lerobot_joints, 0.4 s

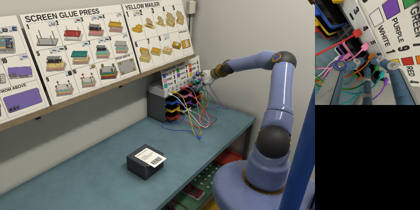R joints 77 49 51 84 6 21 3, 633 -375 185, 80 1 -60, 31 -86 40, 20, tips 0 -18 147, 15 9 147, -16 9 147. Torso joints 461. Base. Camera -129 827 759, 59 -67 -45, -75 -66 0
{"j1.pos": 76.7, "j2.pos": 49.3, "j3.pos": 51.2, "j4.pos": 84.2, "j5.pos": 6.3, "j6.pos": 20.9, "j7.pos": 3.2, "grip.pos": 14, "thumb_x.pos": 0.0, "thumb_y.pos": -17.7, "thumb_z.pos": 146.9, "index_x.pos": 15.1, "index_y.pos": 8.7, "index_z.pos": 146.9, "middle_x.pos": -16.3, "middle_y.pos": 9.1, "middle_z.pos": 147.2, "t1.pos": 461.2, "forward.pos": 0.0, "left.pos": 0.0, "turn_left.pos": 0.0}

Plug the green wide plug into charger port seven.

{"j1.pos": 76.9, "j2.pos": 47.6, "j3.pos": 51.4, "j4.pos": 84.2, "j5.pos": 6.7, "j6.pos": 22.1, "j7.pos": 4.0, "grip.pos": 11, "thumb_x.pos": 0.0, "thumb_y.pos": -15.7, "thumb_z.pos": 146.9, "index_x.pos": 14.1, "index_y.pos": 7.7, "index_z.pos": 146.9, "middle_x.pos": -14.2, "middle_y.pos": 8.1, "middle_z.pos": 147.2, "t1.pos": 461.2, "forward.pos": 0.0, "left.pos": 0.0, "turn_left.pos": 0.0}
